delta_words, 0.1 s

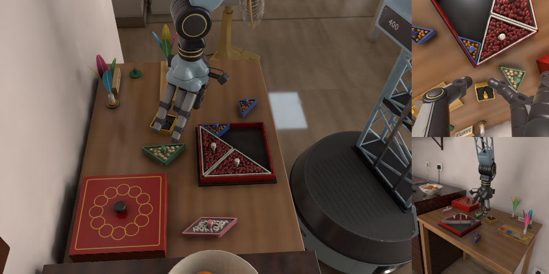R -39 726 728, -3 100 -4, -49 -5 -87, 32, tips 0 -29 176, 30 124 158, 0 26 178, -30 120 162. Base. Camera 818, 0 76 65, 100 0 0

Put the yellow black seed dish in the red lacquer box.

R left 53 down 1 away 11 cw 18 open 1t500500500i500500500m500501500r500505496
